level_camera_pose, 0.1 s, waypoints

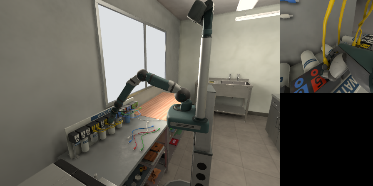R -311 591 1206, -33 60 73, -40 61 -68, 8, tips 18 30 106, 19 63 107, 7 42 71. Base. Camera 768, -1 25 97, 100 4 0
R422648552467560573460561432008t500500500i500500500m500500500 B500500500

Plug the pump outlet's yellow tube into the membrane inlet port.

R425646548468560573460562432019t500495500i497510500m500501503
